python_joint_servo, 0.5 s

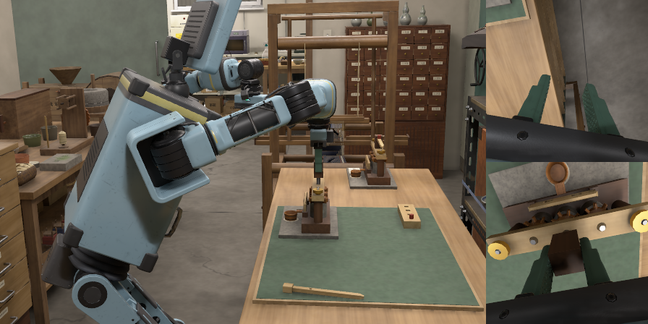R joints 137 3 -107 71 -67 82 86, 544 19 194, 0 -1 -100, 38 93 -1, 32. L joints 144 67 -98 114 106 -102 -87, 428 349 261, 0 1 -100, -71 70 0, 41. Torso joints 401. Base. Camera -154 -1716 671, 25 94 -24, 96 -26 -3
right.servo_j([2.384, 0.050, -1.874, 1.240, -1.161, 1.435, 1.493])
right.gripper.move(0.032)
left.servo_j([2.516, 1.178, -1.702, 1.988, 1.854, -1.780, -1.519])
left.gripper.move(0.041)
torso.move(0.401)
base.move(0.000, 0.000, 0.000)

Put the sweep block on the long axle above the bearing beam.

right.servo_j([2.350, 0.052, -1.892, 1.257, -1.187, 1.398, 1.506])
right.gripper.move(0.000)
